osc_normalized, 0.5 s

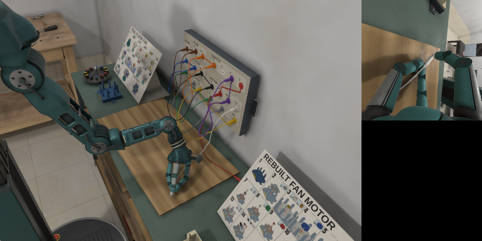R 439 -238 882, -47 -57 -67, -88 30 37, 20, tips 0 -5 153, 35 20 153, -9 5 153. Base. Camera 121 -834 1766, 38 67 -63, 88 -48 2

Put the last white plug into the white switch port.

[-0.003, -0.001, 0.002, -0.046, 0.041, -0.001, 0.76, 0.000, 0.000, 0.000, 0.000, 0.000, 0.000, 0.000, 0.000, 0.000, 0.000, 0.000, 0.000]
